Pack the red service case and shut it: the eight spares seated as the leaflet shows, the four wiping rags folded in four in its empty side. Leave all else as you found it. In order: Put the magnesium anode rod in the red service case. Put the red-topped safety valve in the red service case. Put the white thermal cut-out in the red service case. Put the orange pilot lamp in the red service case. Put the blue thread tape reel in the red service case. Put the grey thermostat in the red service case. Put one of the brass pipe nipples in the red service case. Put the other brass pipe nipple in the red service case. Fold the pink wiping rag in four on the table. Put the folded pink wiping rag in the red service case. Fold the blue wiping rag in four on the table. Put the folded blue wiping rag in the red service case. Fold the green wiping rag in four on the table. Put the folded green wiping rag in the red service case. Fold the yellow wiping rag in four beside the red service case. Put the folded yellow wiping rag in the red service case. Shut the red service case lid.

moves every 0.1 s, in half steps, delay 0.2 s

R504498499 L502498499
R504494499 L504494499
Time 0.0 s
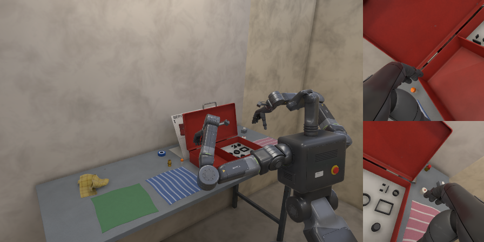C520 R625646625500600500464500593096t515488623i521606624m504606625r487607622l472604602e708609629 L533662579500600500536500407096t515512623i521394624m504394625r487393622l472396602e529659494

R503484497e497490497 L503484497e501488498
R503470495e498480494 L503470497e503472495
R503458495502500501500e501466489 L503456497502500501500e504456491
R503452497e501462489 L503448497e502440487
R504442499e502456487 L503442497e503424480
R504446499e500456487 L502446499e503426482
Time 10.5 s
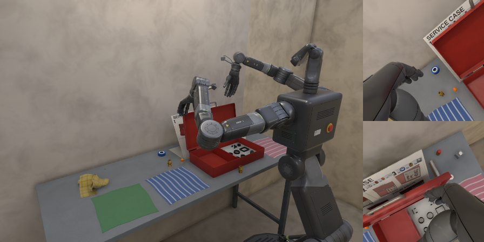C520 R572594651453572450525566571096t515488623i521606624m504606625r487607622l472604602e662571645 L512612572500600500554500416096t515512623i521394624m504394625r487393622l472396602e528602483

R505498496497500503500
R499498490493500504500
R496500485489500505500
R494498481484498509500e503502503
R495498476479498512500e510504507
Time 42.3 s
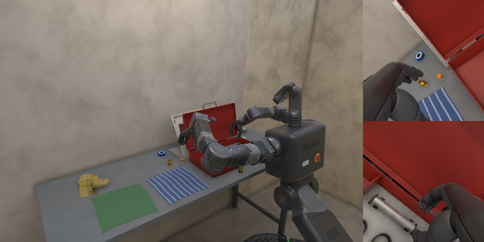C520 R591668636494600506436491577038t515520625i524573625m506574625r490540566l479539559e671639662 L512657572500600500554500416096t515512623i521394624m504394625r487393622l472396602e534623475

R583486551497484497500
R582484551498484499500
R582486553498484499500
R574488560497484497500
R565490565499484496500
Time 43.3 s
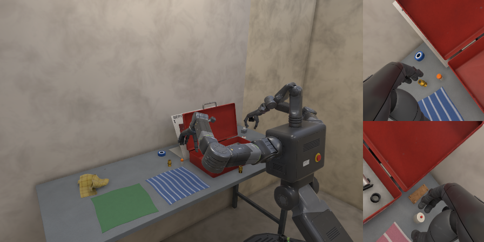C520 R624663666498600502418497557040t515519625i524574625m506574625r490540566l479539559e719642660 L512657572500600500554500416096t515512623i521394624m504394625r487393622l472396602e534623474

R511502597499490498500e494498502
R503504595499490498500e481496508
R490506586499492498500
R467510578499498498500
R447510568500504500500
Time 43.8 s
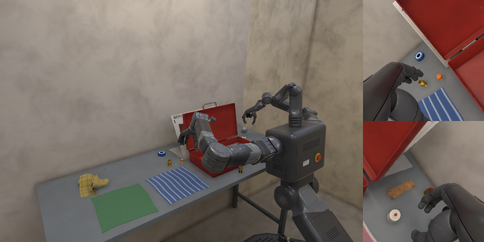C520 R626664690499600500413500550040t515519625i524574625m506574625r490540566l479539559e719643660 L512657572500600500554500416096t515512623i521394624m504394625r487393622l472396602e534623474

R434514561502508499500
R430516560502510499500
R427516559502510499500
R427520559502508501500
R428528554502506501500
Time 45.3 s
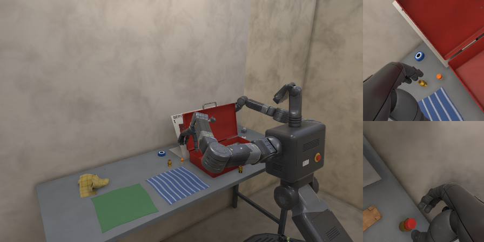C520 R594677721501600500418501557040t515519625i524574625m506574625r490540566l479539559e675643663 L512657572500600500554500416096t515512623i521394624m504394625r487393622l472396602e534623474

R504526499501500502500
R504530499
R504532499
R502532499
R502526499
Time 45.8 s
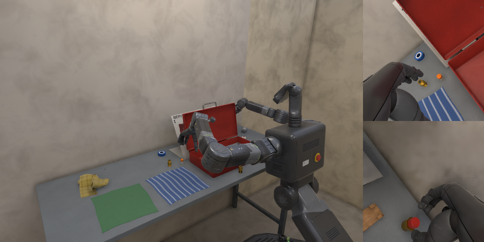C520 R594682721500600500418500557040t515519625i524574625m506574625r490540566l479539559e677646663 L512657572500600500554500416096t515512623i521394624m504394625r487393622l472396602e534623474

R502518499
hold
R502500499501500502500
hold
hold
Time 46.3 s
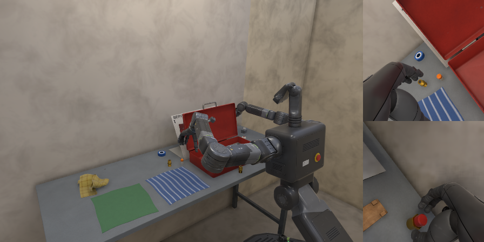C520 R594688721500600500418500557040t515519625i524574625m506574625r490540566l479539559e677649663 L512657572500600500554500416096t515512623i521394624m504394625r487393622l472396602e534623474

hold
Rt500506500i500495500m500495500
hold
Rt500506500i500495500m500495500
Rt500505500i500495500m500495500
Rt500505500i500495500m500495500
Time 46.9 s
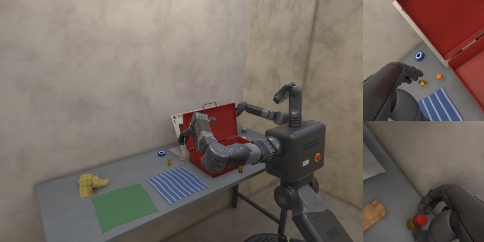C520 R594688721499600500418500557031t515524625i524570625m506570625r490540566l479539559e677649663 L512657572500600500554500416096t515512623i521394624m504394625r487393622l472396602e534623474

Rt500505500i500495500m500495500
Rt500505500i500495500m500495500
Rt500505500i500495500m500495500
Rt500500499i500494500m500499500
Ri500494500
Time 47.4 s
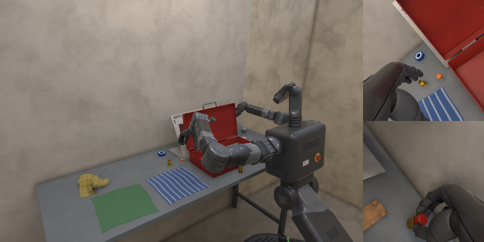C520 R594688721499600500418500557018t515530625i524562626m506563626r490540566l479539559e677649663 L512657572500600500554500416096t515512623i521394624m504394625r487393622l472396602e534623474

Rt500506499i500498500m500497499
Rt501514497i499498498m500494498r500500498l500500498
Ri499498498r500500497l501500497
Rt501514496i499495498m499493497
Rr500500497l501501497
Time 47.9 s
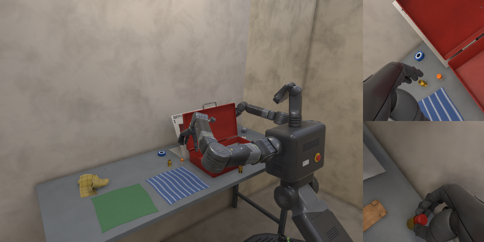C520 R594688721499600500418500557015t515532625i524560626m507563626r490540565l478539558e677649663 L512657572500600500554500416096t515512623i521394624m504394625r487393622l472396602e534623474

Rr500500497
Rt501514496m500492497l500500498
Ri498494498r500500497l500500498
Rl500500498
R504494499t501515496r500501497l500501498
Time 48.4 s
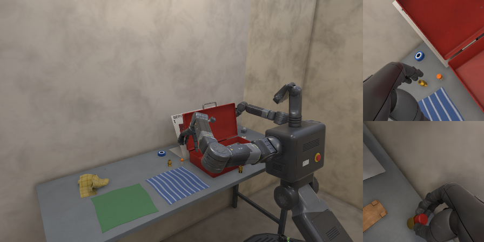C520 R594688721499600500418500557014t515532624i524559625m506562626r490540561l479540555e677649663 L512657572500600500554500416096t515512623i521394624m504394625r487393622l472396602e534623474

R504478499l500501498
R508458498i499493498
R517436493t501516495m500491496r499501499l500501499
R530426489i499492497m500490496
R543424483t502518494r499501499
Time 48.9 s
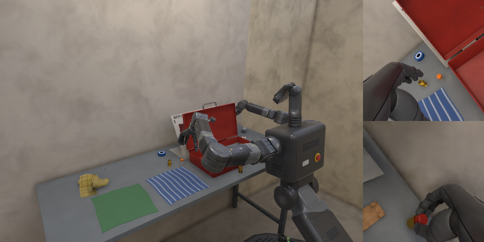C520 R594683721499600500418499557014t515532625i524559626m506563626r491541557l479541552e678648663 L512657572500600500554500416096t515512623i521394624m504394625r487393622l472396602e534623474

R553434476499498498500r500501499e554472507
R559452466499496498500e566482506
R562464457500494500500r500501499e576492503
R566478447498492501500e582506497
R567484443498492501500e583506492
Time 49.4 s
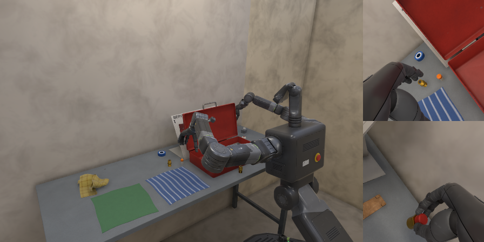C520 R606669715500600501417500555013t515533625i524559625m507563626r490542556l478541551e689642665 L512657572500600500554500416096t515512623i521394624m504394625r487393622l472396602e534623474

R568488441498492501500e582506489
R566490439499492498500e579506485
R561490437499494498500e571502486
R549490434498494501500e562500484
R533492428498496501500
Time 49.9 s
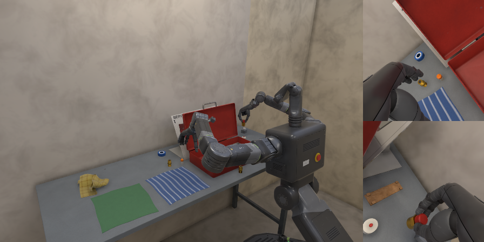C520 R622665701500600501413500550013t515533625i524559625m507563626r490543556l478541551e710643663 L512657572500600500554500416096t515512623i521394624m504394625r487393622l472396602e534623474

R518490420
R506494415
R501494412
R498494413
R497496411
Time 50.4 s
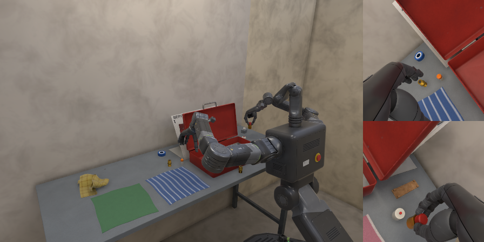C520 R627664682500600501412500548013t515533625i524559625m507563626r490543556l478541551e721643660 L512657572500600500554500416096t515512623i521394624m504394625r487393622l472396602e534623474

R497494411
R495496412
R483496420e476488509
R470498425e456486515
R453500432e435486519
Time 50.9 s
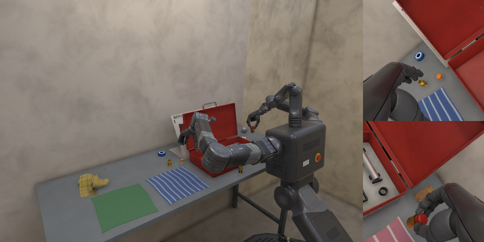C520 R626663660500600501412500548013t515533625i524559625m507563626r490543556l478541551e722642659 L512657572500600500554500416096t515512623i521394624m504394625r487393622l472396602e534623474

R442502438
R437502441
R435502440
R437502441t501517494m499489495
R437500439501500502500
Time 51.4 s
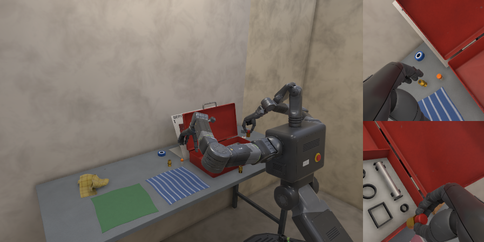C520 R615664645500600500412500548013t515533625i524559625m507563626r490543556l478541551e706639664 L512657572500600500554500416096t515512623i521394624m504394625r487393622l472396602e534623474

R437502441
R437502441
R437502441e406484486
R439502441
R440510445
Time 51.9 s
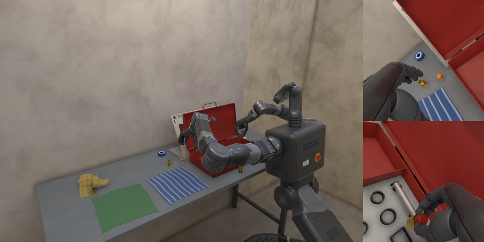C520 R597665629500600500412500548013t515532624i524559625m506562625r490543556l478541551e682638664 L512657572500600500554500416096t515512623i521394624m504394625r487393622l472396602e534623474

R446522449501498502500
R453540460
R461554466501500502500
R472552475
R480538483
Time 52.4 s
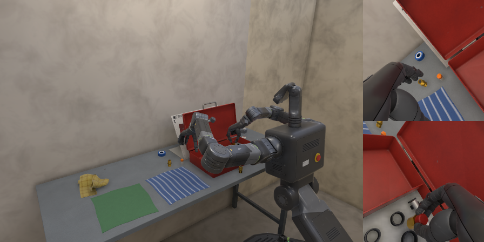C520 R582671617500600501412499547013t515532624i524559625m506562625r490543556l478541551e662637659 L512657572500600500554500416096t515512623i521394624m504394625r487393622l472396602e534623474

R491518492
hold
hold
hold
hold
R504500501502500499500
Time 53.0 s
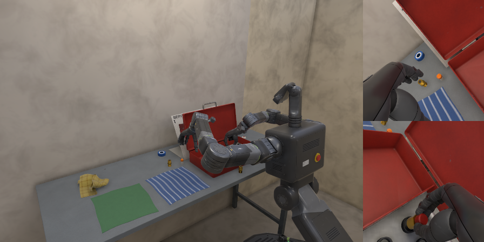C520 R579678614499600501412499548013t515532624i524559625m506562625r490543556l478541551e657642657 L512657572500600500554500416096t515512623i521394624m504394625r487393622l472396602e534623475

R504502501501500498500
R504506499501500498500
R502506499501500498500
R502506499
R502506499
R502506499
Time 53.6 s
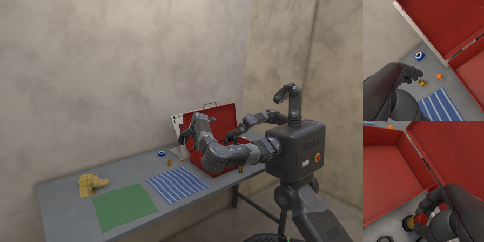C520 R579680614501600502412500548013t515532624i524559625m506562625r490543556l478541551e657643657 L512657572500600500554500416096t515512623i521394624m504394625r487393622l472396602e534623475

R502506499
R502506501
R504508501
R504506499
R502504499e498496499
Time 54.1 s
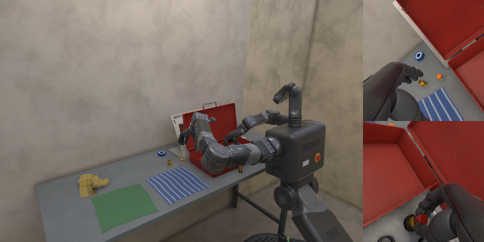C520 R579682614501600502412500548013t515532624i524559625m506562625r490543556l478541551e656644657 L512657572500600500554500416096t515512623i521394624m504394625r487393622l472396602e534623475

R502504499
hold
hold
R502498499
hold
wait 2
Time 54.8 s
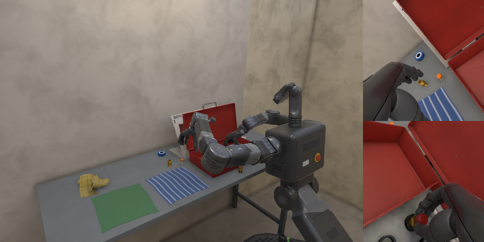C520 R579683614501600502412500548013t515532624i524559625m506562625r490543556l478541551e657644657 L512657572500600500554500416096t515512623i521394624m504394625r487393622l472396602e534623475

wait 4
Rt500516495
Rt500508498i499497499m500495498
Rt501500500i500501500m500500501
Rt500499500m500501500
Rt500499500i500502500m500502500
Rt500498500i500502500m500502499
Rt500497500i500503500m500503500
Rt500492500i500508500m500507500r500498503l500499503
Rt500494500i500508500m500505500r500498506
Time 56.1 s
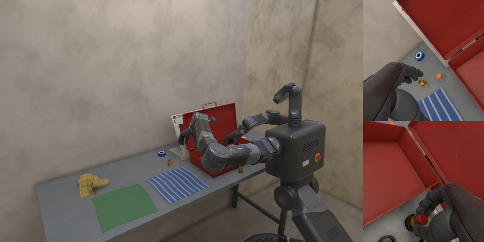C520 R579683614501600502412500548019t515530625i524562625m506565625r490543556l478541551e657644657 L512657572500600500554500416096t515512623i521394624m504394625r487393622l472396602e534623475

Rr500498506l501497504
Rr500500503l501499504
Rr500500502l501499504
Rr500500502
Rr500500502l500500502
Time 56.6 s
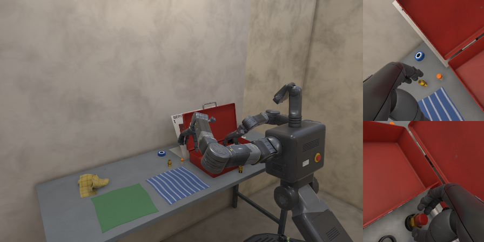C520 R579683614501600502412500548032t515523625i524570625m506570625r490540562l479539556e657644657 L512657572500600500554500416096t515512623i521394624m504394625r487393622l472396602e534623475

Rr500500502
Rr500500502l500500501
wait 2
R502478499t500497500i500503500m500503500
R504458501t500492500i500509500m500508500
R513438509t500492500m500508500
R524434518
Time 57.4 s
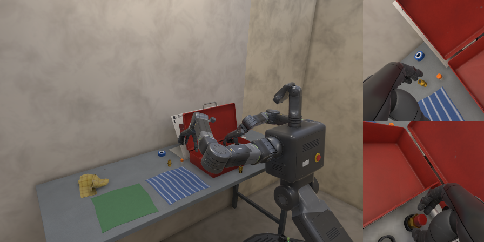C520 R579681614501600502412500548036t515522625i524572625m506572625r490540566l479539559e656643657 L512657572500600500554500416096t515512623i521394624m504394625r487393622l472396602e534623475

R543442533499502502500
R557458546
R569472557496500501500
R570478561496498501500e595498526
R571488565498496501500
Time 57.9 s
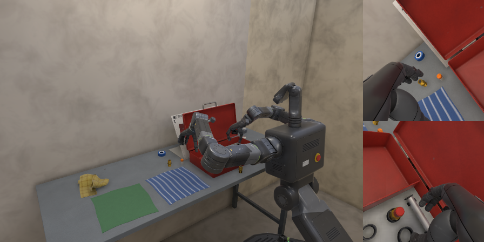C520 R587668621500600502412499548049t515515625i524579625m506579625r490540566l479539559e665637660 L512657572500600500554500416096t515512623i521394624m504394625r487393622l472396602e534623475

R571492565500496500500
R569498565500494500500
R569498565500494500500
R570500569499494498500
R570498567500494500500
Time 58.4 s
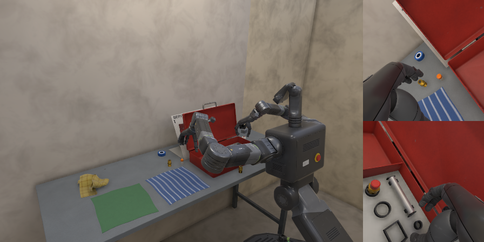C520 R604666637499600500411499545049t515515625i524579625m506579625r490540566l479539559e690639665 L512657572500600500554500416096t515512623i521394624m504394625r487393622l472396602e534623474

R568498568500494500500
R566500568500494500500e594504479
R554504572
R541508576500496500500
R519516580
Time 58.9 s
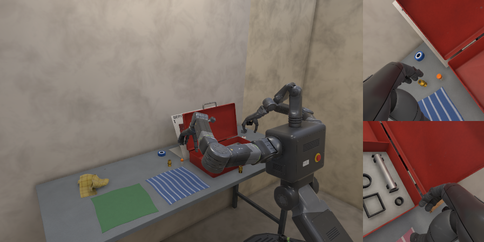C520 R620666654500600500409500540049t515515625i524579625m506579625r490540566l479539559e714642662 L512657572500600500554500416096t515512623i521394624m504394625r487393622l472396602e534623474

R502522587
R490528588
R487532583
R483542570
R480552554
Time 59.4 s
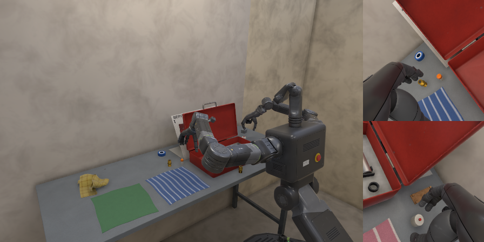C520 R623671674500600500408500539049t515515625i524579625m506579625r490540566l479539559e721645660 L512657572500600500554500416096t515512623i521394624m504394625r487393622l472396602e534623474

R480552533
R486542517
R493522506
hold
hold
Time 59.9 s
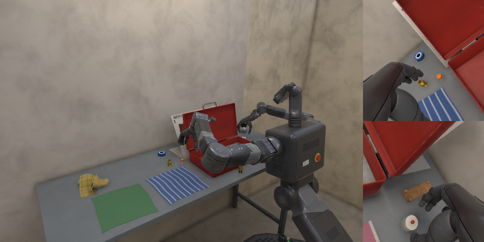C520 R618683684500600500408500539049t515515625i524579625m506579625r490540566l479539559e716651661 L512657572500600500554500416096t515512623i521394624m504394625r487393622l472396602e534623474

hold
hold
R500506500
R500514500
R500524500e502502499
R502528499
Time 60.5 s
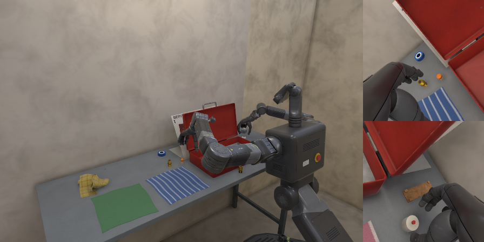C520 R618684684500600500408500539049t515515625i524579625m506579625r490540566l479539559e716651661 L512657572500600500554500416096t515512623i521394624m504394625r487393622l472396602e534623474

R502532499
R501530498
R501524498
R502516499
R502508499
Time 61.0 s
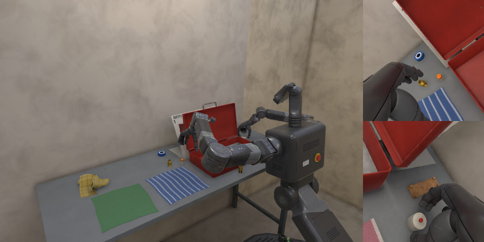C520 R618691684500600500408500539049t515515625i524579625m506579625r490540566l479539559e716653660 L512657572500600500554500416096t515512623i521394624m504394625r487393622l472396602e534623474

hold
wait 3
Rt500507500i500495500m500495500
hold
Rt500507500i500495500m500495500
Rt500505500i500495500m500495500
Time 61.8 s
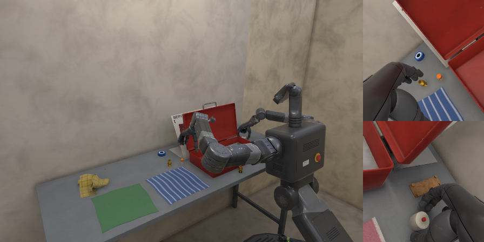C520 R618693684500600500408500539044t515518625i524577625m506576625r490540566l479539559e717654660 L512657572500600500554500416096t515512623i521394624m504394625r487393622l472396602e534623474

Rt500505500i500495500m500495500
Rt500505500i500495500m500495500
Rt500505500i500495500m500495500
Rt500503500i500495500m500498500
Rt500500499i500495500m500500499
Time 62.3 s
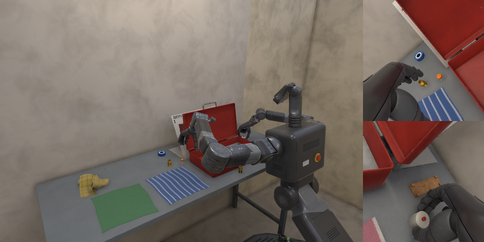C520 R618693684500600500408500539029t515525625i524570625m506570625r490540566l479539559e717654660 L512657572500600500554500416096t515512623i521394624m504394625r487393622l472396602e534623474

R502500499t500503499i499499500m500498499
Rt501511497i499498499m500495498r500500499l500500499
Rt502516496i499496498m500493498r500500497l501500497
Ri499495498
Rt501513497i499494499m500493498r500500497l501501497
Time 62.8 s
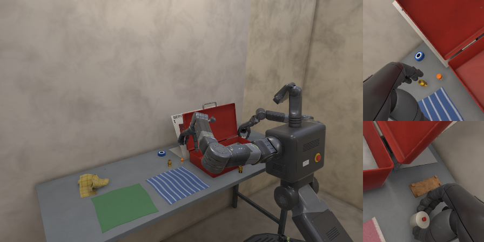C520 R618693684500600500408500539026t515526624i524566626m506568625r490540565l479539559e717654660 L512657572500600500554500416096t515512623i521394624m504394625r487393622l472396602e534623474

Rr500500497l501501497
Rt500513497
Rr500500497l500500498
hold
Rr500501497l500500498
hold
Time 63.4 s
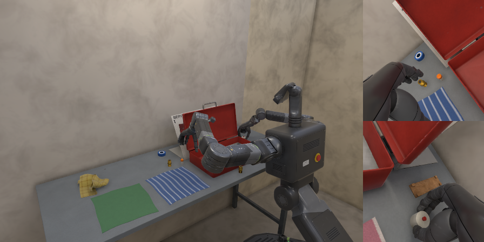C520 R618693684500600500408500539025t515528624i524566625m506568625r490540560l479540554e717654660 L512657572500600500554500416096t515512623i521394624m504394625r487393622l472396602e534623474

R501500502
Rr499501499l500501499
hold
hold
R502480499r500501499l500501499
R503460497499500498500
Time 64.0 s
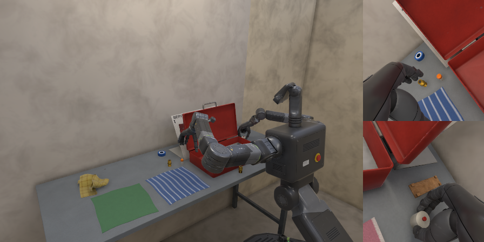C520 R618693685499600500408499539025t515528624i524566625m506568625r490542557l478541552e716654660 L512657572500600500554500416096t515512623i521394624m504394625r487393622l472396602e534623474

R506436492
R511426486
R515422479
R516428468
R512444455
